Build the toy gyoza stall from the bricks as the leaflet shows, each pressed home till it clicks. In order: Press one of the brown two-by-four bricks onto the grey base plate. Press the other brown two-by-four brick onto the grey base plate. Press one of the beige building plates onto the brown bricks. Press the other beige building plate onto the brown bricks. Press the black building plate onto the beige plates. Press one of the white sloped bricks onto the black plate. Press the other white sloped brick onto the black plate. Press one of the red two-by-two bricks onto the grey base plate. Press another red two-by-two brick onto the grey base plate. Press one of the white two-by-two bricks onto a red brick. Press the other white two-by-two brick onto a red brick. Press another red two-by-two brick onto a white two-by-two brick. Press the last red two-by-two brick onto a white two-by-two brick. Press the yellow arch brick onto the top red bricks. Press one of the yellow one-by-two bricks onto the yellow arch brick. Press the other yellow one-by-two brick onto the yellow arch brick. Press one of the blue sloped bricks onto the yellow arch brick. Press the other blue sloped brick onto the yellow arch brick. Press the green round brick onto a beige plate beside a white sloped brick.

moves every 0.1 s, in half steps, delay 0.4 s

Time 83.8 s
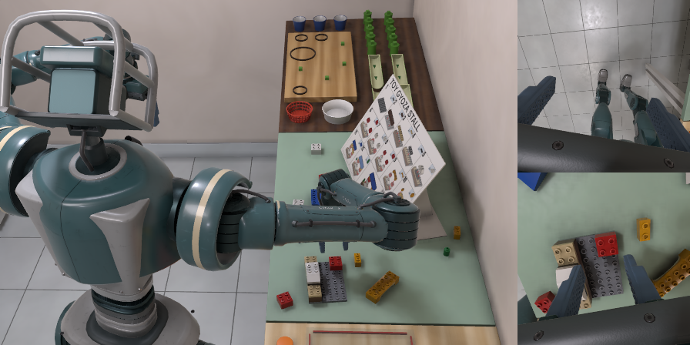C540 R527795515500600501600500510047e549709451 L408731573500600500592500461110e334686558

R424548443500482500500
R438538455500488500500
R451530463500492500500
R469518477
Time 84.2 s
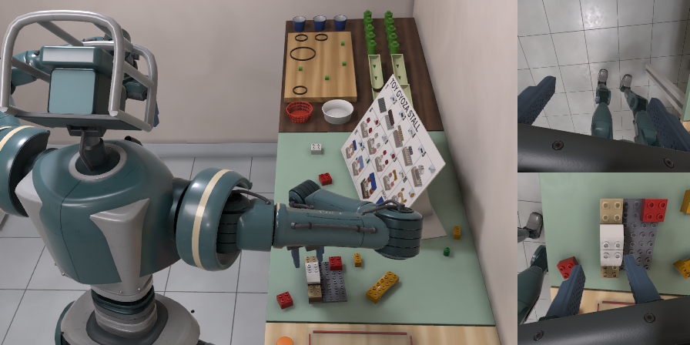C540 R508795501500600500596500527047e550709445 L408731573500600500592500461110e334686558

R488508490
R499502499
hold
hold
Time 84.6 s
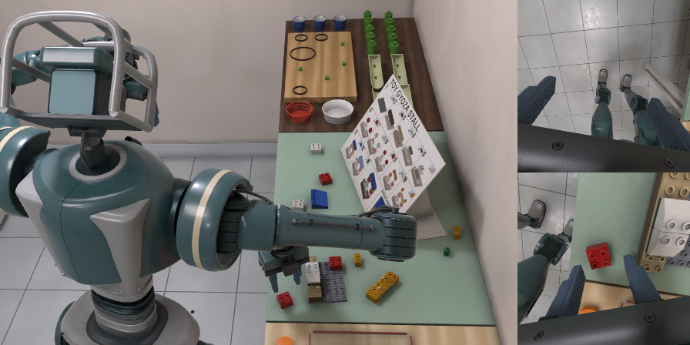C540 R496803491500600500593500536047e548714448 L408731573500600500592500461110e334686558

R501522499
R502544496
R500550497
R500544500
R500530500
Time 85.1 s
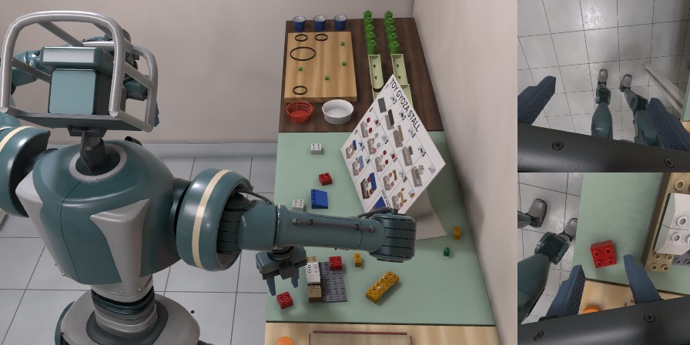C540 R495803491500600500593500536047e548715449 L408731573500600500592500461110e334686558

R499516499
R500506500
hold
hold
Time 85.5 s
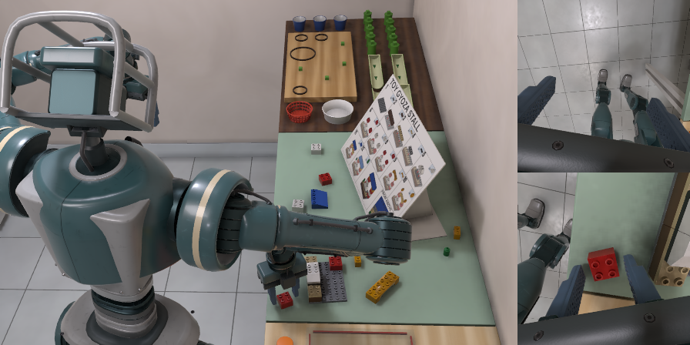C540 R495813490500600500593500536047e547720451 L408731573500600500592500461110e334686558

R500500500499500501460
R500500500499500501460
R500500500500500500460
R500500500501500499467
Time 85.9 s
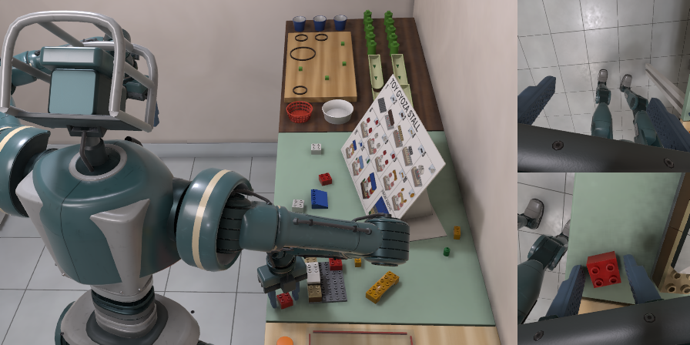C540 R495815490500600500593500536047e546721451 L408731573500600500592500461110e334686558

hold
hold
R500484500
R500454500499502501500
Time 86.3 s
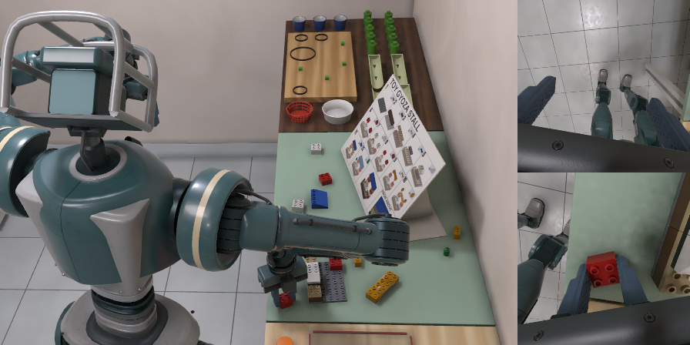C540 R495815490500600500593500536031e546721451 L408731573500600500592500461110e334686558

R513424502500508500500e515456475
R530406502500514500500e517442457
R556414504500518500500e514440437
R589442507500522500500
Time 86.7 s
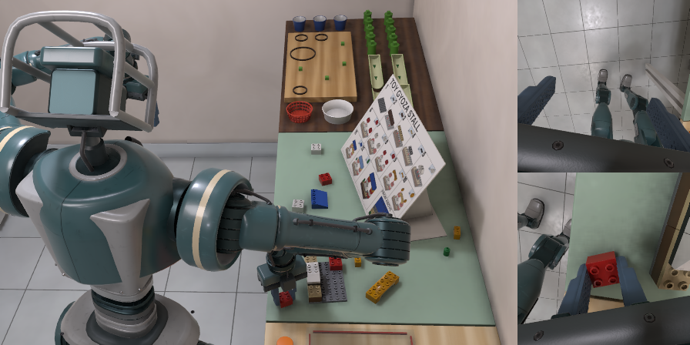C540 R495812490500600500594500535030e547720451 L408731573500600500592500461110e334686558

R610476509499524501500
R614508510499524501500
R597538510500522500500
R568562507501518499500
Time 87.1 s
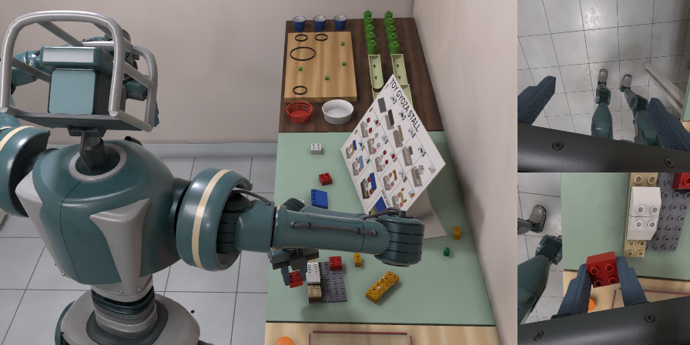C540 R504794491500600500597500525030e550709441 L407731573500600500592500461110e334686558

R537568504501512499500
R514560500501506499500
R503540500
hold
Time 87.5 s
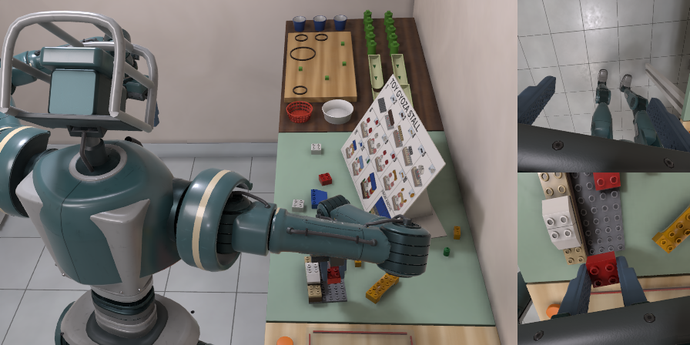C540 R527798493499600500600501507030e549705432 L408731573500600500592500461110e334686558

hold
hold
R500500500
R500502500
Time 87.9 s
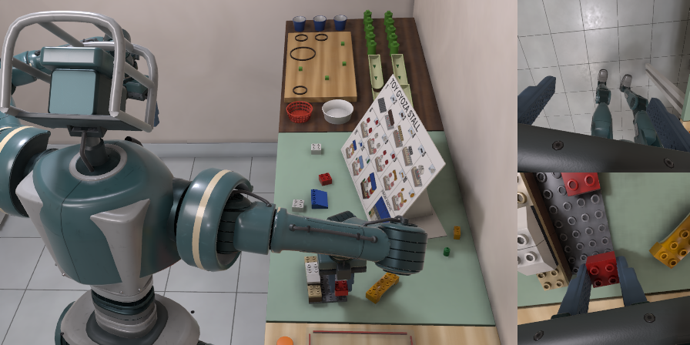C540 R530809493500600500600500503030e549709436 L408731573500600500592500461110e334686558

R500510500499502499500
R499516501497502500500
R499514501
R500510500
R500508500
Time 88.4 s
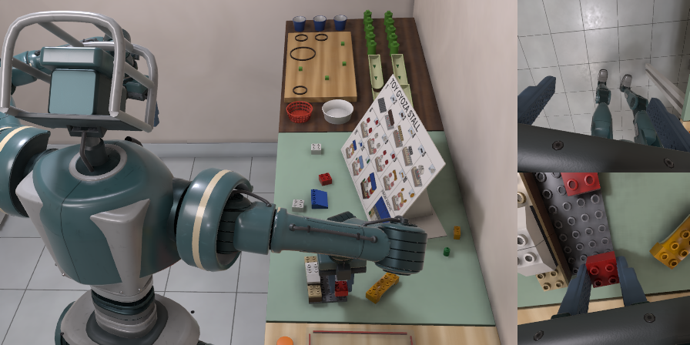C540 R530810493500600500600500503030e549709436 L408731573500600500592500461110e334686558

R500506500
hold
hold
R500506500
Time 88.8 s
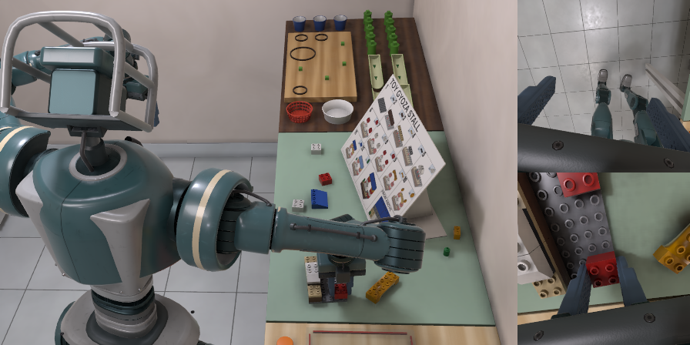C540 R530813493500600499600500502030e549710438 L408731573500600500592500461110e334686558

R500512500
R500520500e500504514
R500526500
R500524500
hold
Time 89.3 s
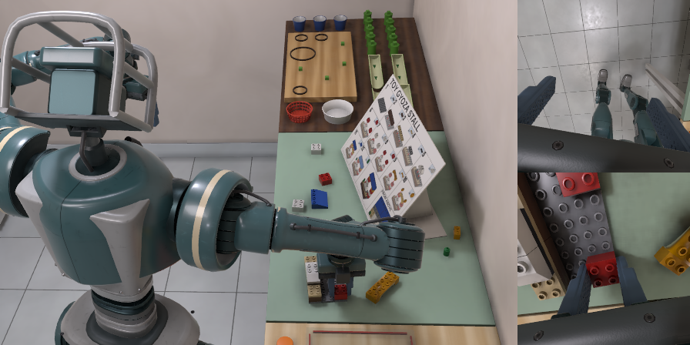C540 R530813493500600499600500502030e549711438 L407731573500600500592500461110e334686558

R500514500
R500506500
R500502500
R500498500
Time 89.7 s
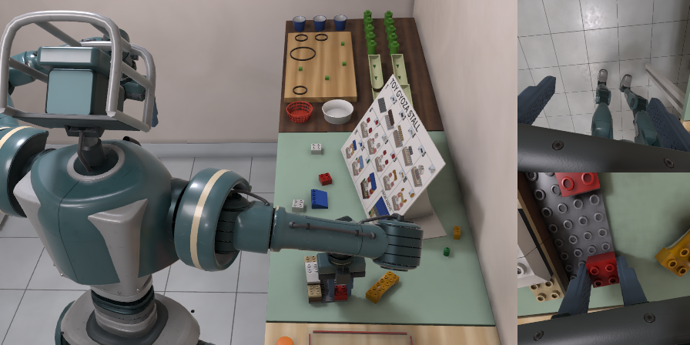C540 R530814493500600499600500502030e549711440 L407731573500600500592499461110e334686558

hold
hold
hold
hold
R501498501500500500511
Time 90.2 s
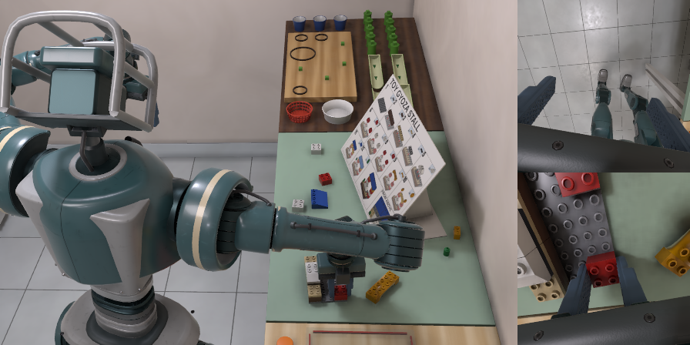C540 R530814493500600499600500502030e549711439 L408731573500600500592500461110e334686558

R500500500
hold
hold
R500496500
R500472500
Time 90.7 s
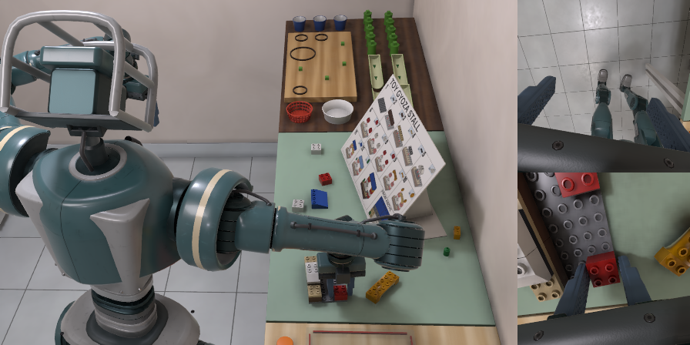C540 R530813494500600499600500502040e549710439 L408731573500600500592500461110e334686558

R500442500
R499418499
R500404500
R500404500
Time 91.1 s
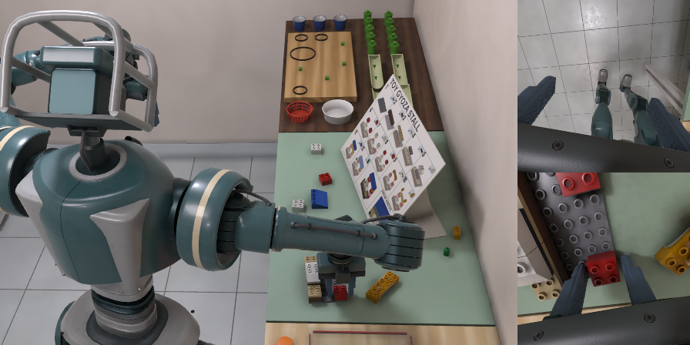C540 R530813493500600499600500502041e549710439 L408731573500600500592500461110e334686558

R497416500501500501500
R497434500
R500452500
R500476500
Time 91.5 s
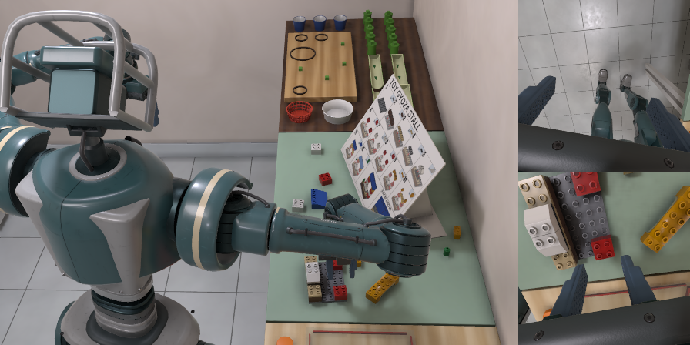C540 R530794494500600499600500502041e549704431 L408731573500600500592500461110e334686558

R500494500
hold
hold
B502501500
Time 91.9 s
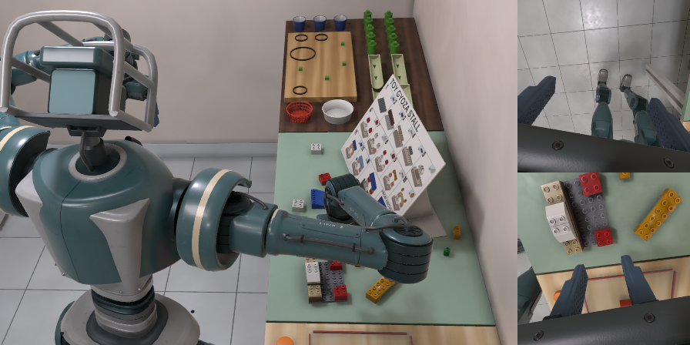C540 R530781493500600500600500502041e548700425 L408731573500600500592500461110e334686558

B507505500
B514510500
B522516500
B529521500
B534525500
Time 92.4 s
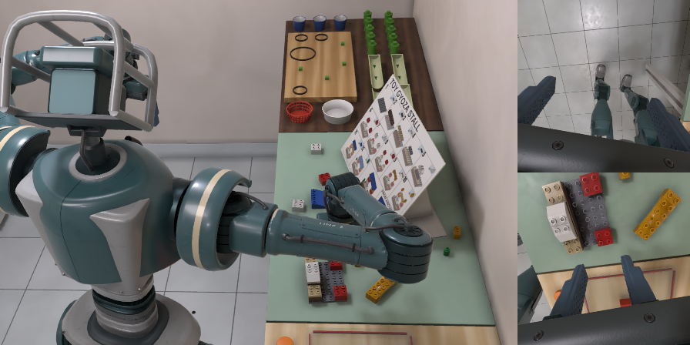C540 R530780494500600500600500502041e548700425 L408731574500600500592500461110e334686558

B539528500
B543531500
B547533500
B549535500
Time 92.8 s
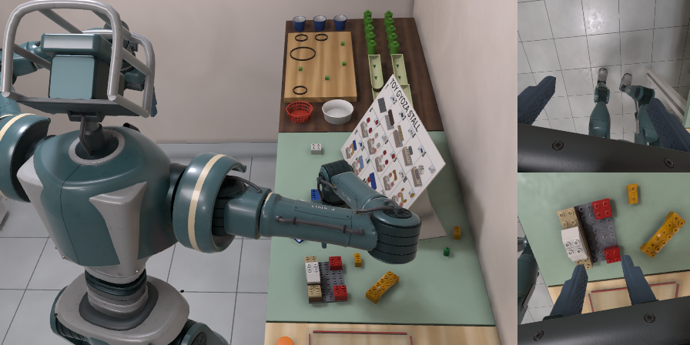C540 R527780507500600500600500502041e545700436 L404731586500600500592500461110e331686569

B550536500
B549535500
B548534500
B546533500
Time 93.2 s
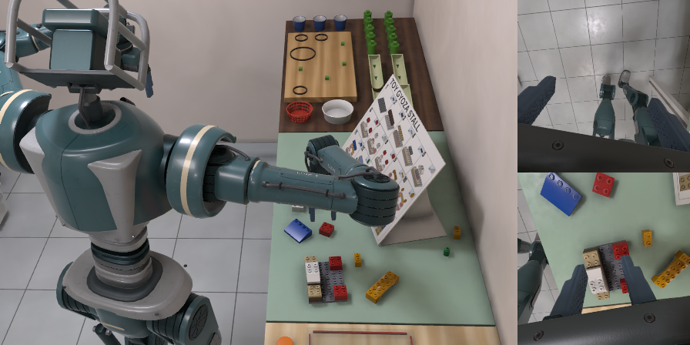C540 R521780530500600500600500502041e540700458 L399731610500600500592500461110e326686591

B543531500
B538527500
B532523500
B526519500
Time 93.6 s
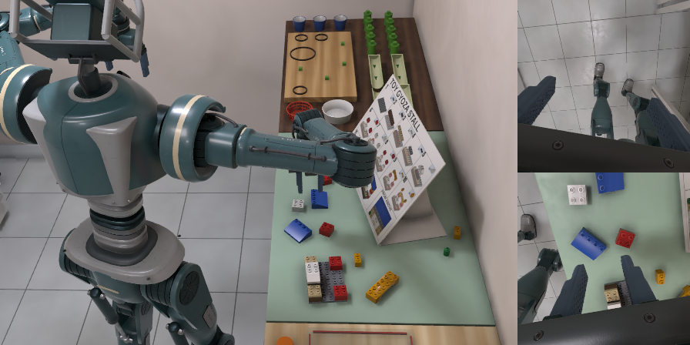C540 R515781556500600500600500502041e534700485 L393731636500600500592500461110e320686617

B520515500
B514510500
hold
hold
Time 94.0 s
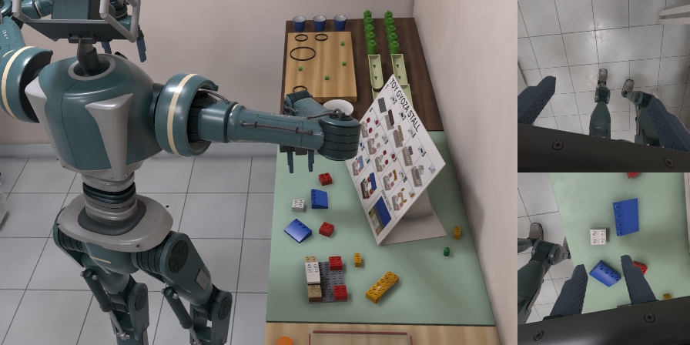C540 R510781576500600500600500502041e529700505 L388731656500600499592500461110e315686638

R502500496500500500500
hold
hold
hold
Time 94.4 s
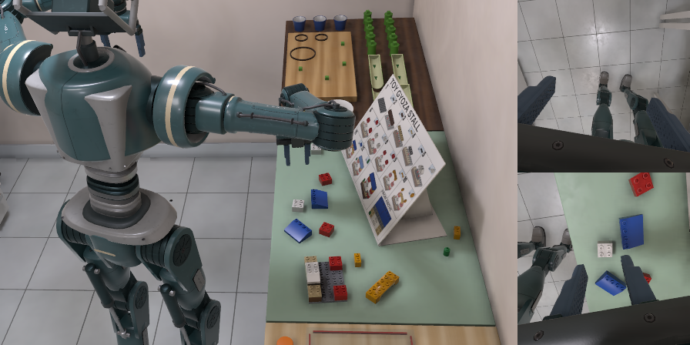C540 R509781582500600499600500502041e527700513 L387731662500600499592500461110e313686646

R500500500
hold
hold
R508510528500500500506
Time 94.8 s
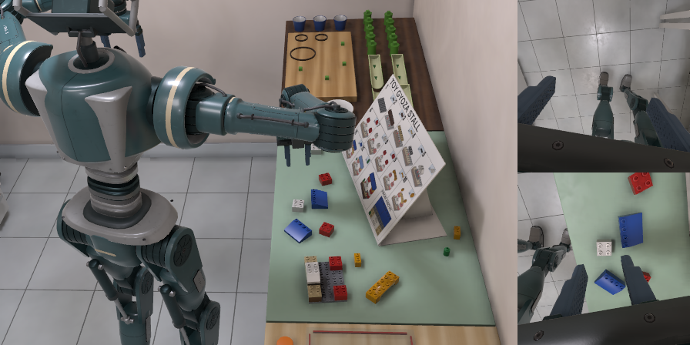C540 R509781581500600499600500502041e527700513 L387731661500600500592500461110e313686645

R517522561500502500500
R522534587500504500500
R527540601500506500500
R528542608500506500500
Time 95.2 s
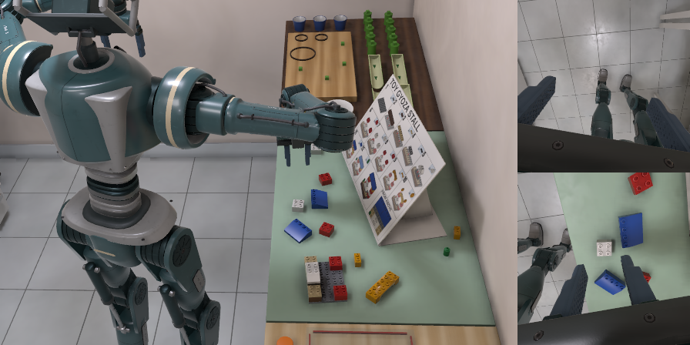C540 R509781582500600499600500502041e527700513 L387731661500600500592500461110e313686645

R530542610503506500500
R531540611503506500500e480528604
R530540610501506499500
R526536600501504499500
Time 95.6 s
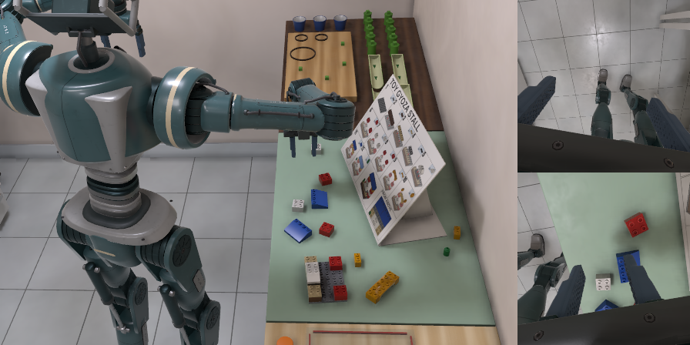C540 R515789602500600499600500499047e529706530 L387731661500600500592500461110e313686645

R522534584501504499500
R518524566
R513518546
R508510523
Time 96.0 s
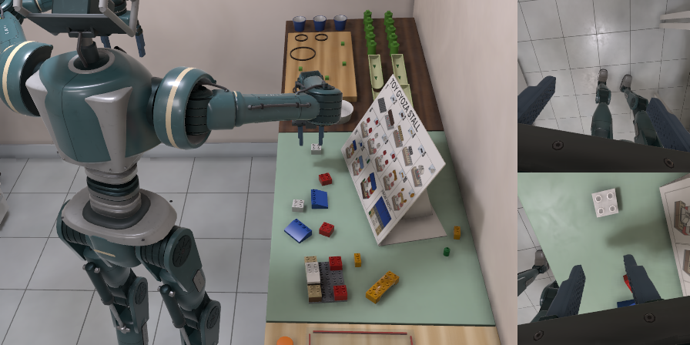C540 R521798626500600499600500495047e525713554 L387731661500600500592500461110e313686645

hold
hold
R501500501500500500500
R501500501
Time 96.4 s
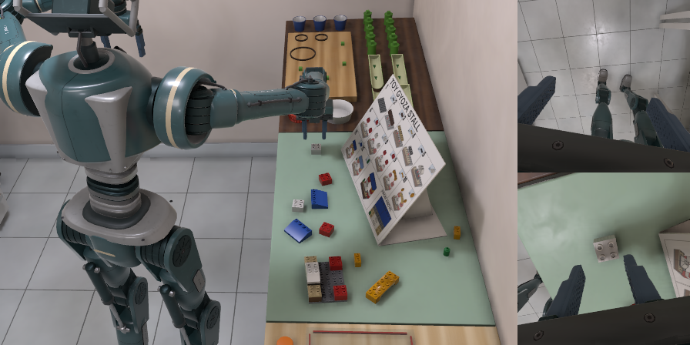C540 R525803639500600500600500493047e517718569 L387731661500600500592500461110e313686645

hold
hold
hold
hold
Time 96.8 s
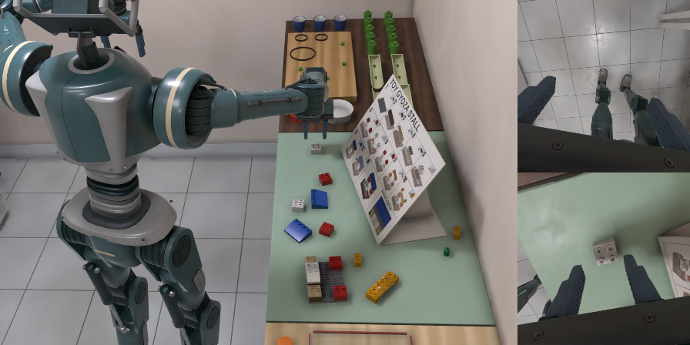C540 R525803639500600500600500493047e517719570 L387731661500600500592500461110e313686645

R501500499
hold
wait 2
R500526500
R503550500501502501500
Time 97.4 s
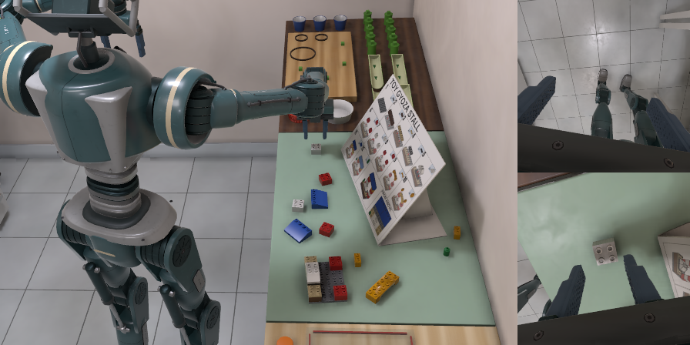C540 R525803639500600500600500493047e517719570 L387731661500600500592500461110e313686645

R503556500
R500546500500500500500
R499530499
R500516500
hold
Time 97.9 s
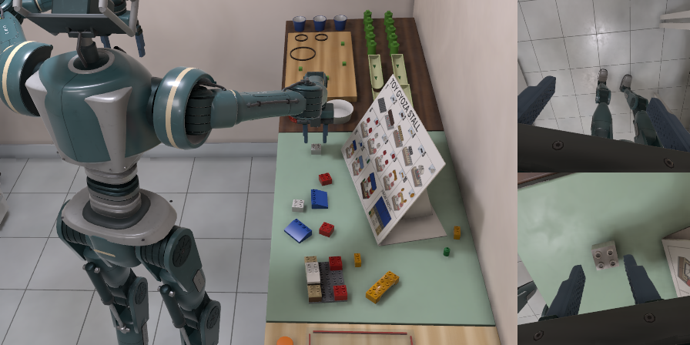C540 R526808639500600500600500493047e515721571 L387731661500600500592500461110e313686645

hold
hold
hold
R500500500500500500460
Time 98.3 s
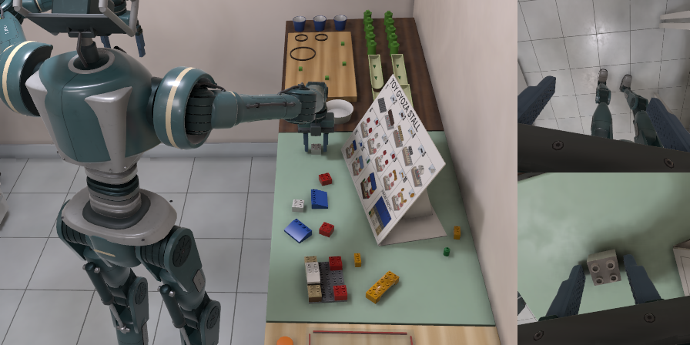C540 R526815639500600500600500493047e511726573 L387731661500600500592500461110e313686645

R500500500500500500460
R500500500500500500460
R500500500500500500462
hold
hold
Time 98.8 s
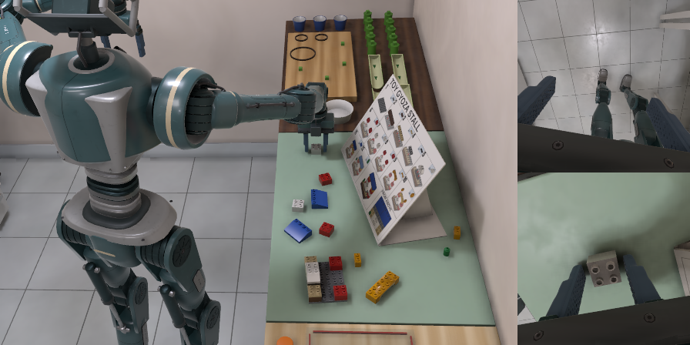C540 R526815639500600500600500493042e511726573 L387731661500600500592500461110e313686645

R500496497
R500474483
R502452462
R506456422500498500500
R506472387
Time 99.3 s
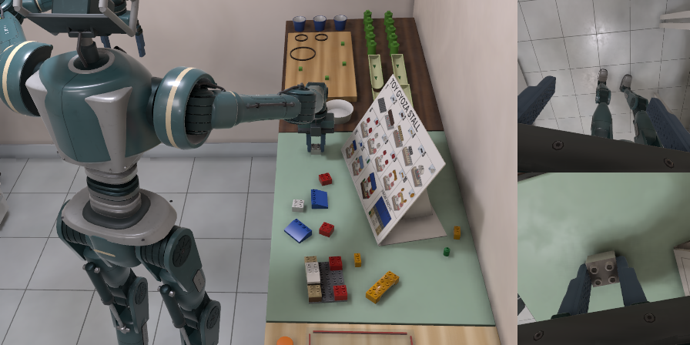C540 R526815639500600500600500493030e511726573 L387731661500600500592500461110e313686645

R505488371499498501500
R503496370499496501500
R503498370500496500500
R505498369500496500500
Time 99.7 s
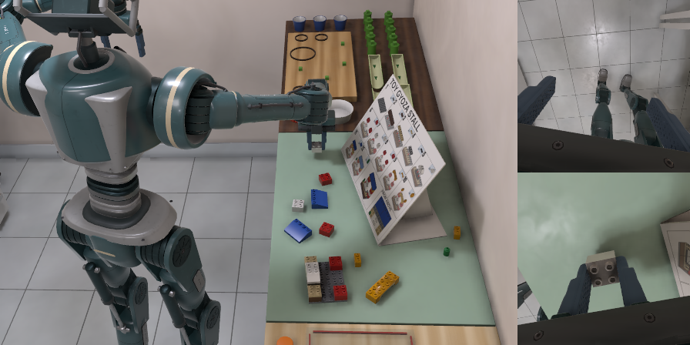C540 R526808630500600500600500493030e520719562 L387731661500600500592500461110e313686645

R506498370497496500500
R506500370497496500500
R505498371500496500500
R503498370500496500500
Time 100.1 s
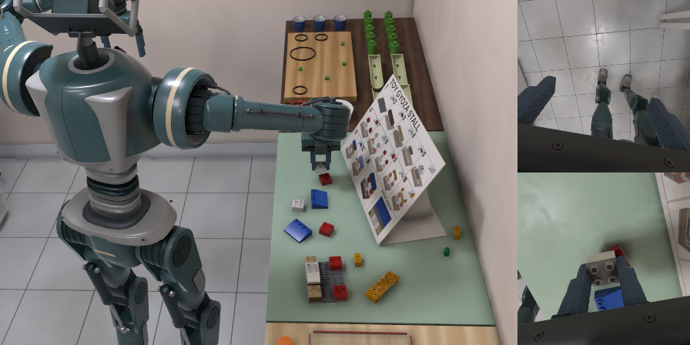C540 R527806601500600501600500496030e528713536 L387731661500600500592500461110e313686645

R503498370499496501500
R505498371499496501500
R505498371500496500500e466450430
R505498374500496500500e462454434
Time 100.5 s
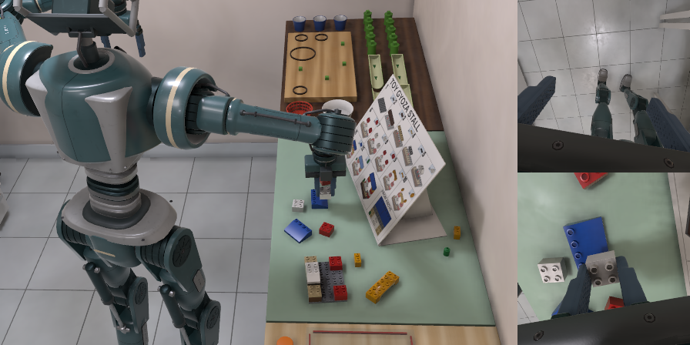C540 R528805572500600501600500499030e527704513 L387731661500600500592500461110e313686645

R504498386
R504498400497498500500
R502498424
R503498448
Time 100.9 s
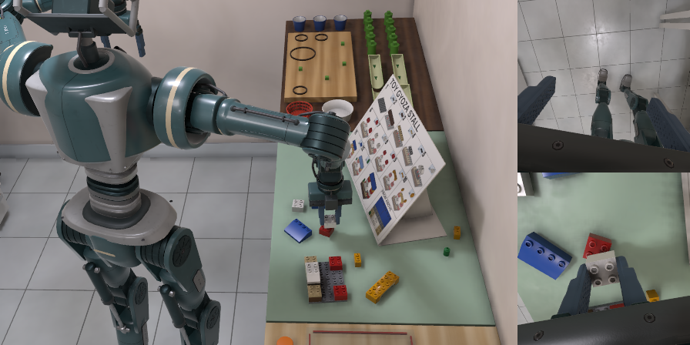C540 R528805543500600500600500502030e520692496 L387731661500600500592500461110e313686645

R502500473
R500500492
hold
hold
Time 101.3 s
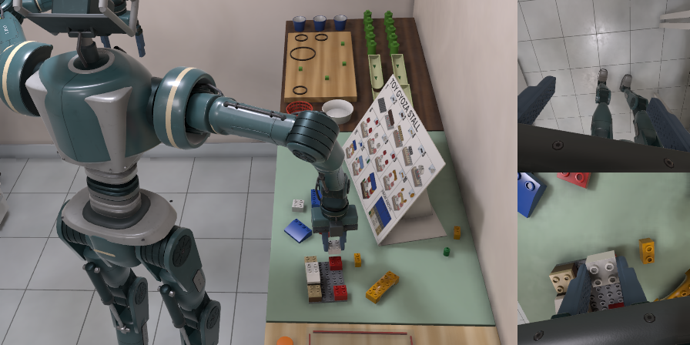C540 R529804522500600500600500503030e514684487 L387731661500600500592500461110e313686645

hold
R501510499504500502500
R503520497506502503500
R503518497
R501512499
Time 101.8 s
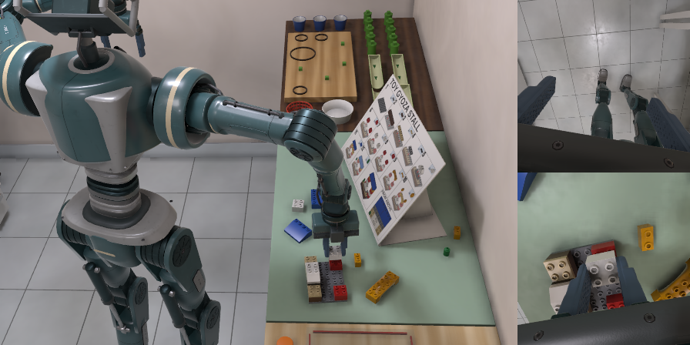C540 R529804518500600499600500503030e513683486 L387731661500600500592500461110e313686645

R500508500
R500506500
hold
hold
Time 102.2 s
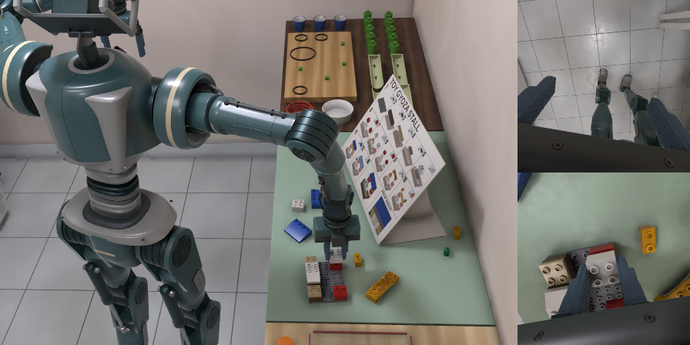C540 R529807518499600502600501502030e515684488 L387731661500600500592500461110e313686645

R500508500
R500514500
R500520500
R501524501
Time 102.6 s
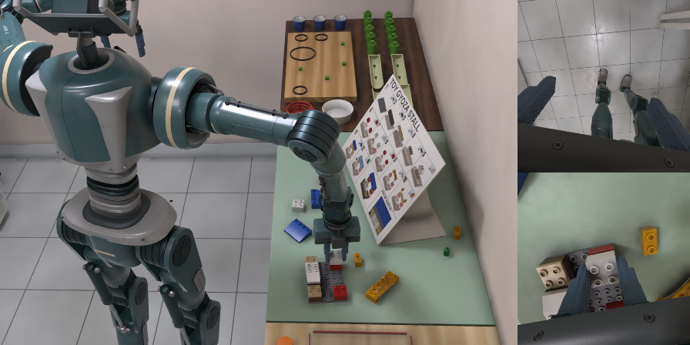C540 R529808518499600502600501502030e515685488 L387731661500600500592500461110e313686645

R501526501
R500524500
R500516500
R500506500
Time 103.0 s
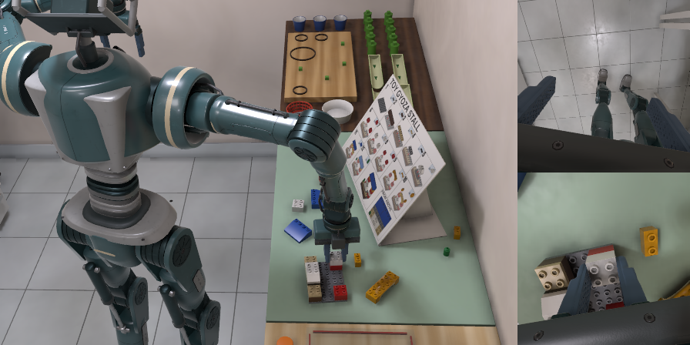C540 R529809518499600501600501502030e516686489 L386731661501600500592499461110e313686645

R500502500
R500500500
R500498500
hold
